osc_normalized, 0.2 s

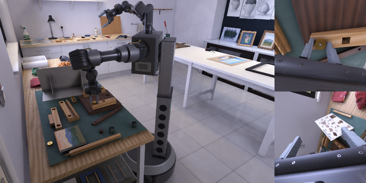R 550 -283 591, 60 62 -50, -1 -63 -78, 110. L 368 341 92, 0 0 -100, -90 -43 0, 35. Base. Camera -204 1394 736, 21 -88 -43, -97 -24 1

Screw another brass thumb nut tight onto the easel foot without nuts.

[0.000, 0.000, 0.000, 0.000, 0.000, 0.000, -1.00, 0.001, 0.000, 0.005, 0.004, -0.001, 0.624, 0.36, 0.000, 0.000, 0.000]
